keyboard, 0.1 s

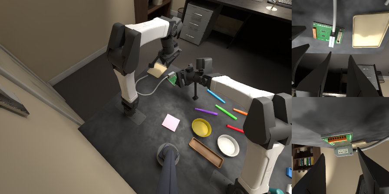R 221 579 478, -44 60 67, -82 4 -57, 66. L 118 499 538, 31 93 21, -57 1 82, 36. Camera 631, 0 85 53, 100 0 0

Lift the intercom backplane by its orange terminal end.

R> a2 f5 w4
